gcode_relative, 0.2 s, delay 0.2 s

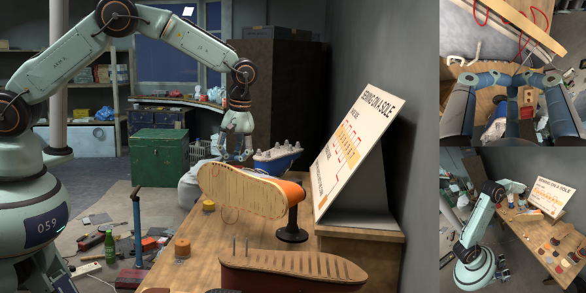R 486 294 202, -11 4 -99, -91 38 12, 0, tips 0 -10 133, 5 3 134, -6 2 135. Base. Camera 875 -725 505, -38 89 -23, 92 39 0

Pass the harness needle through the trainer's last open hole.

G91 G1 X-3.3 Y2.1 Z0.1
